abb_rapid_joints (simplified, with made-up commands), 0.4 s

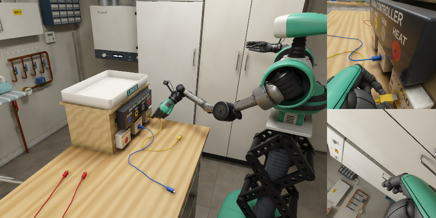R joints -38 30 83 132 -85 46 -110, 310 -506 1282, 85 53 -2, 53 -85 -2, 96, tips 15 -12 123, 21 106 124, 4 106 125, -13 107 122, -28 104 102. L joints 49 -1 -31 54 -33 -92 138, 663 204 933, 62 16 -76, 22 -97 -2, 3, tips 14 -35 123, 16 -61 125, 7 -45 63, -11 -43 56, -22 -42 51. Torso joints 327. Base. Camera 12 1207 1540, 46 -78 -43, -86 -51 1
T_ROB_R: MoveAbsJ [-37.7,29.5,83.1,132.0,-85.4,46.5,-110.2], v10, fine, tool0;
T_ROB_R: g_MoveTo 96.0;
T_ROB_R: Set_thumb [14.9,-12.0,123.1];
T_ROB_R: Set_index [21.1,105.7,124.2];
T_ROB_R: Set_middle [3.9,106.3,125.3];
T_ROB_R: Set_ring [-12.5,106.7,121.6];
T_ROB_R: Set_little [-28.1,104.4,102.2];
T_ROB_L: MoveAbsJ [48.9,-1.4,-30.6,53.7,-32.6,-92.0,137.9], v10, fine, tool0;
T_ROB_L: g_MoveTo 2.9;
T_ROB_L: Set_thumb [13.9,-35.2,123.3];
T_ROB_L: Set_index [15.6,-60.6,124.6];
T_ROB_L: Set_middle [6.9,-45.4,62.8];
T_ROB_L: Set_ring [-10.6,-42.8,55.7];
T_ROB_L: Set_little [-21.8,-41.5,50.5];
Set_torso [326.9];
Set_base [0.0,0.0,0.0];

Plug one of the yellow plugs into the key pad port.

T_ROB_R: MoveAbsJ [-37.7,29.7,82.9,132.0,-85.6,46.3,-110.0], v10, fine, tool0;
T_ROB_L: MoveAbsJ [50.3,-2.0,-30.4,50.8,-32.5,-90.5,138.5], v30, fine, tool0;
T_ROB_L: g_MoveTo 0.3;
T_ROB_L: Set_thumb [18.9,-56.9,114.8];
T_ROB_L: Set_index [19.7,-38.3,115.2];
T_ROB_L: Set_middle [6.9,-45.4,63.0];
T_ROB_L: Set_ring [-10.8,-43.0,55.2];
T_ROB_L: Set_little [-21.3,-41.5,50.6];
Set_base [0.1,0.0,0.0];
